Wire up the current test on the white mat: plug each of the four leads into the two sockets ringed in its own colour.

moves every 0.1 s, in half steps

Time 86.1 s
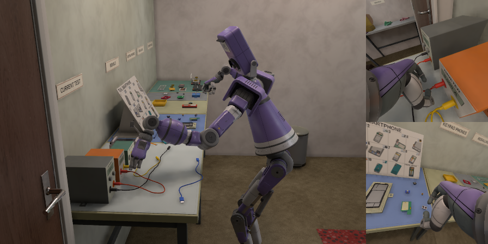C517 R542639873484595475415500552012t517528607i517566608m506543574r490540566e644610864 L439666622467593513509490599012t518472607i518434608m506456574r490460566e527645656

hold
L503500508500504500500i500499500
L510498517498510501500
L519498533498520501500
L524496544497526500500e536522485
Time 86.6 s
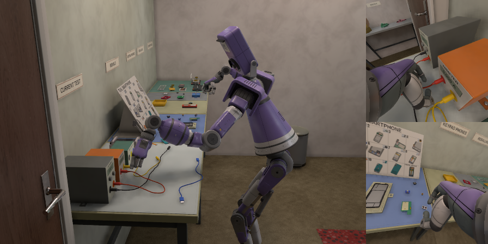C517 R542639873484595475415500552012t517528607i517566608m506543574r490540566e644610864 L441665626467593514516491598012t518472607i518433608m506456574r490460566e530648655

L528496554497532500500
L532496559497534500500
L534498562497536500500
L532498563497536500500
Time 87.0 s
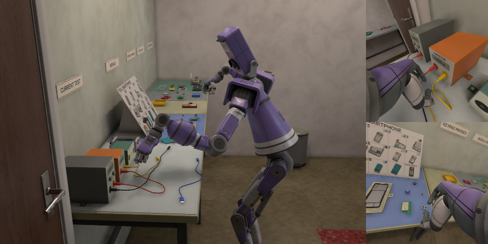C517 R542639873484595475415500552012t517528607i517566608m506543574r490540566e644610864 L447665638471594519539493592012t518472607i518433608m506456574r490460566e538653652

L532498563497538502500
L531500561498536501500
L532504563497536500500
L530506560497536500500
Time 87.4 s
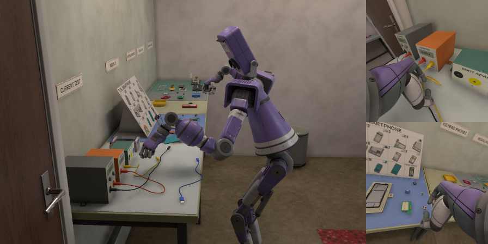C517 R542639873484595475415500552012t517528607i517566608m506543574r490540566e644610864 L454665652476594524562496578012t518472607i518433608m506456574r490460566e546658652

L532512559496538501500
L530516557497536500500
L530522560497536500500e535514497
L528524556497536500500
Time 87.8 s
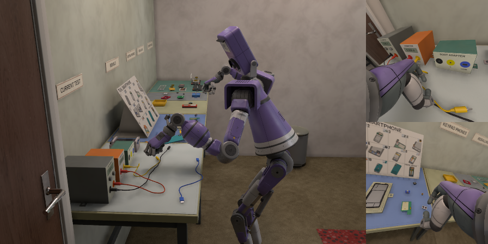C517 R542639873484595475415500552012t517528607i517566608m506543574r490540566e644610864 L461668664482595526581499559012t518472607i518433608m506456574r490460566e552662652

L527528552497534500500
L524526544498530501500
L517520532498522501500
L511514522500514500500
